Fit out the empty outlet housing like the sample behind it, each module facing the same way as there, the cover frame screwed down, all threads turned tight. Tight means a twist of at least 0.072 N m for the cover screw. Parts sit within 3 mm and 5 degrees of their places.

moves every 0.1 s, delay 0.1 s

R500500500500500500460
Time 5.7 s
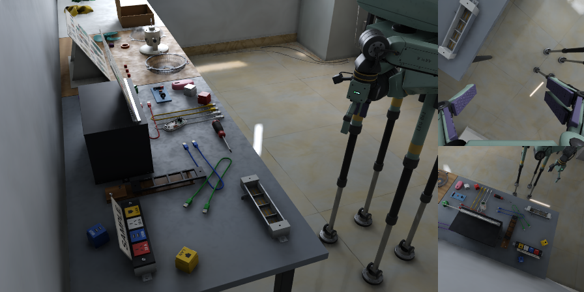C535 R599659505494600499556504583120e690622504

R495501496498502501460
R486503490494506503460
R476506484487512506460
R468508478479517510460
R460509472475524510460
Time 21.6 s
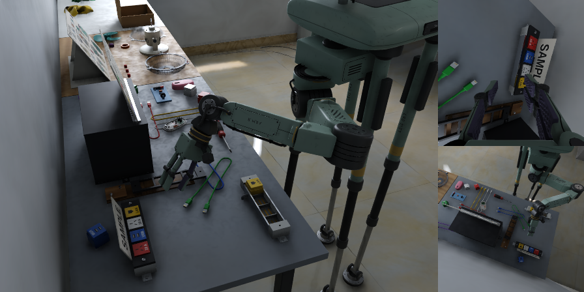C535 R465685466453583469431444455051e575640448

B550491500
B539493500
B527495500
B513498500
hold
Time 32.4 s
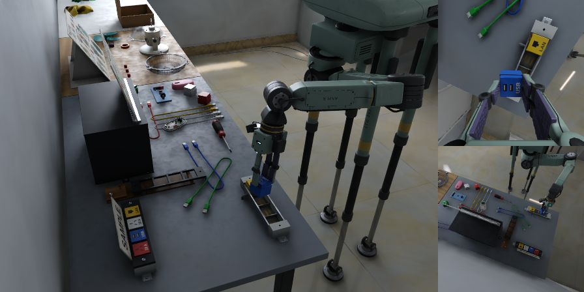C535 R532684472490599487581516557041e627628497

R511517498509522490500
R505516499505513494500
R502513500
R500507500
hold
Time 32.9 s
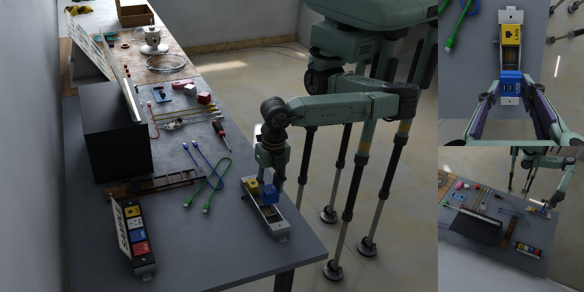C535 R536692471501600500594499534041e623633494

R500500500
hold
R500500500
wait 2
R498503501500501500500
R497507502
R498511502
R499512501
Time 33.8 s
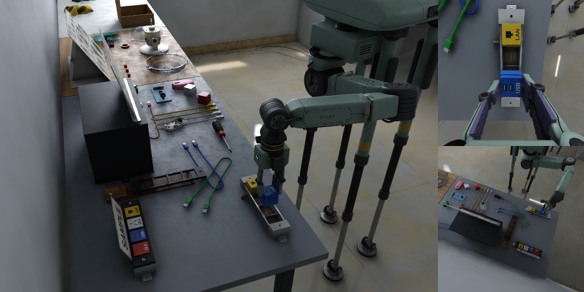C535 R535694472500600500594500533041e623635493

R500513500
R500514500
R500512500
R500510500
R500509500
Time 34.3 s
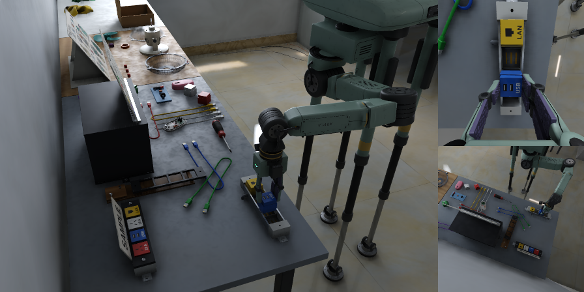C535 R535700472501600500594499533041e623637493

R500507500
hold
R500501500
hold
hold
R500502500
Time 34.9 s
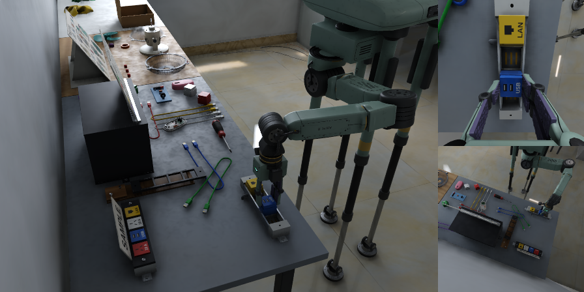C535 R535704472500600500594500533041e623639492

R500505500
R500506500
R500505500500500500516
hold
hold
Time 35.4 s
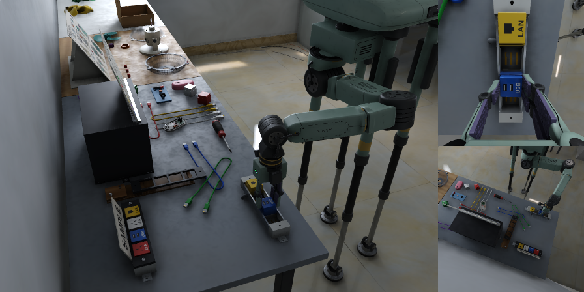C535 R535706472500600500594500533044e623640492

hold
R500500500
hold
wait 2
R500489500
R499478502498500502504
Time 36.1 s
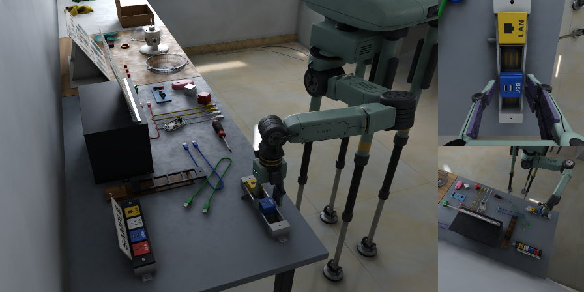C535 R535705472500600500594499533057e623639492

R496466511490498507500
R493460522482496513500e527481516
R489461534475495520500
R485468545474494523500
R483474555485494519500
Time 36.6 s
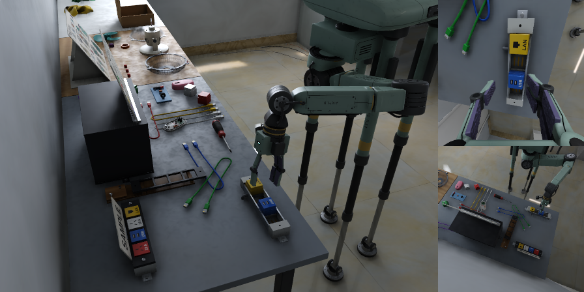C535 R531687483479593470589531534061e636629501

R483480559500495511500
R482485559510495505500
R482487562514495502500e465498484
R482489564515494501500e458504480
R483492563515494501500e454497486
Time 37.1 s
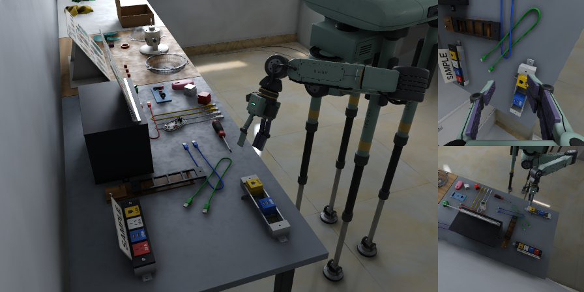C535 R523677512468590469579543544061e627625498

R482494565515493500500e446499486
R482495565514493500500e442499489
R481497565513493501500e436504491
R482497564512493503500e437501498
R482498564512493504500e435505502
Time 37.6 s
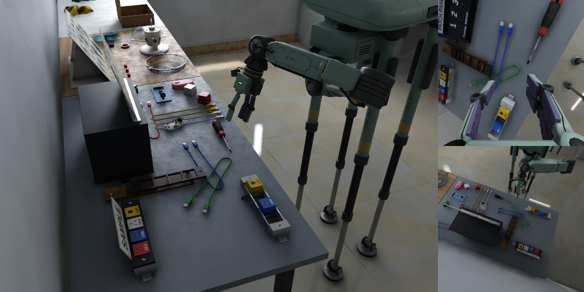C535 R512674550468594489570531564061e592624492

R482499564511493504500e436502507
R482501563512493505500e439501513
R482502564512493506500e438505516
R482503563513494507500e443504521
R481504564514494507500e447501525
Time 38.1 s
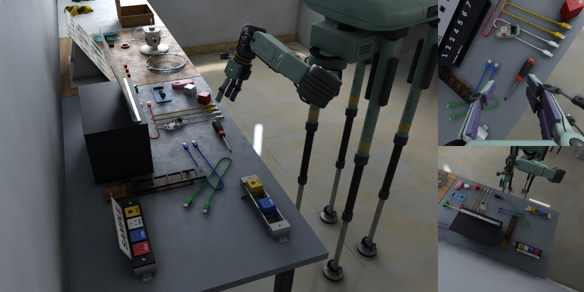C535 R504674581461592502559524577061e564624497

R482506563514494506500e444512528
R482508564514495505500e445514532
R482511565513496500500e449508539
R483512563511496496500e454505542
R484515558508496492500e457508545
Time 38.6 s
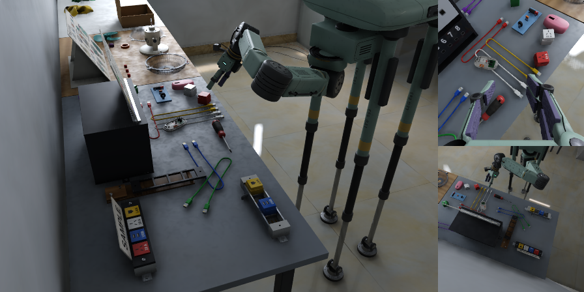C535 R494678615452586518549508587061e535627514

R485518553505497490500e462510546
R488521542503497492500
R491521529501497496500
R494518516501498498500
R497514507
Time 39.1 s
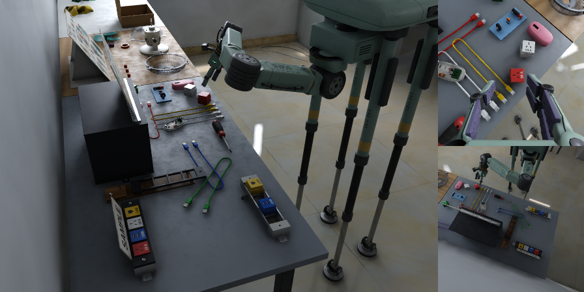C535 R488687640463590523543495590061e517631536

hold
R499502500
hold
hold
hold
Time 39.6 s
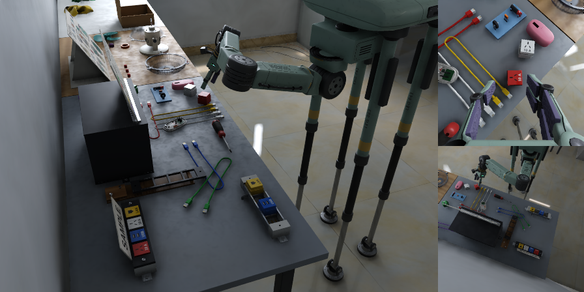C535 R487691642463590523543494590061e515633538

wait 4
R497505503497500496500
R494511507494500491500
R491516512491500485500
R491518513488500481500
R493518511488500481500
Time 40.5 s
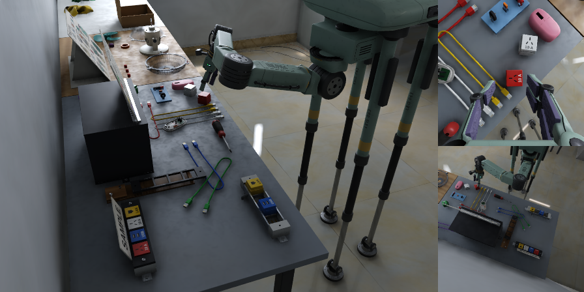C535 R484696646479597513542497591061e510635550

R496518508490500484500
R498517503493500490500
R499516501497500495500
R500512500499500499500
R500508500500500500476
